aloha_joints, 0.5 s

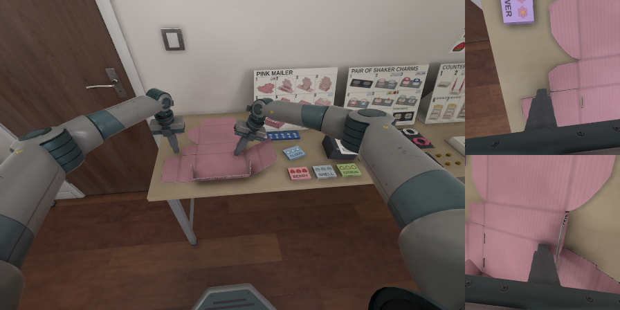R joints 75 24 -94 66 -80 61 -143, 718 -79 15, 0 39 -92, 1 -92 -39, 0. L joints 74 25 -83 64 77 -83 40, 740 199 36, 0 -1 -100, 1 -100 1, 0. Torso joints 734. Base. Head -5 48. Camera 131 -7 658, 66 -6 -74, -9 -100 0
[1.289, 0.428, -1.449, 1.111, 1.349, -1.450, 0.692, 0.00, 1.312, 0.414, -1.639, 1.156, -1.399, 1.060, -2.501, 0.00, 0.734, 0.000, 0.000, 0.000, -0.089, 0.839]

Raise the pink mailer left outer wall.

[1.296, 0.402, -1.461, 1.050, 1.352, -1.443, 0.659, 0.00, 1.295, 0.401, -1.647, 1.132, -1.409, 1.048, -2.512, 0.01, 0.733, 0.000, 0.000, 0.000, -0.088, 0.838]
